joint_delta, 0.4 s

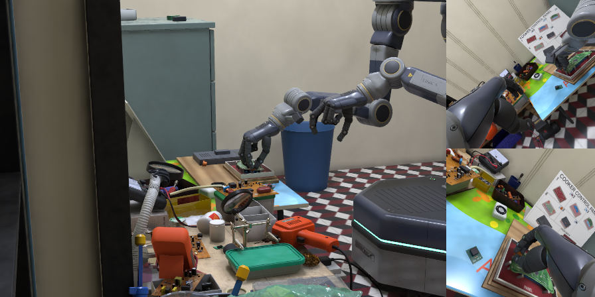R joints -22 18 8 80 -16 -54 19, 579 -89 375, 16 0 -99, 99 0 16, 2, tips 16 38 123, 23 53 124, 6 58 125, -10 43 56, -22 42 51. L joints 79 42 -111 129 4 -64 44, 430 132 508, 30 -7 -95, -93 20 -31, 57, tips 15 -10 124, 23 -83 125, 6 -83 125, -10 -41 66, -21 -39 59. Torso joints 169. Base. Camera 1129 1888 903, -22 -95 -23, -97 23 -2

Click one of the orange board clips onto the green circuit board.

R499498499496499506503498t502518493i498493497m500489495r500500500l501500500 L500500499500500501500501t500500500i500500500m500500500r500500500l500500500 B500500500
